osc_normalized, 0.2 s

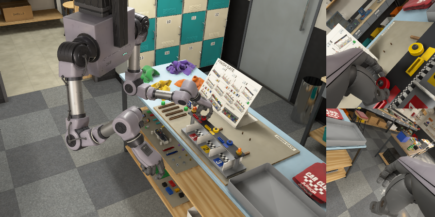R 481 -330 324, 0 0 -100, 100 0 0, 43, tips 15 18 124, 23 76 125, 5 76 125, -11 40 65, -27 38 59. L 423 318 163, -1 2 -100, -71 -71 -1, 25, tips 15 -27 124, 22 -66 125, 5 -67 125, -12 -43 55, -28 -40 51. Base. Camera 918 -1062 1203, -40 72 -57, 86 51 4

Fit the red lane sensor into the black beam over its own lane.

[0.000, 0.000, 0.000, 0.000, 0.000, 0.000, 0.12, 0.000, 0.000, 0.000, 0.000, 0.000, 0.000, 0.000, 0.000, 0.000, 0.000, 0.000, 0.000, 0.000, 0.000, 0.000, 0.000, 0.000, -0.029, 0.000, 0.000, 0.000, 0.79, -0.001, 0.011, 0.000, 0.000, 0.000, 0.000, 0.000, 0.000, 0.000, 0.000, 0.000, 0.000, 0.000, 0.000, 0.000, 0.000, 0.000, 0.000]
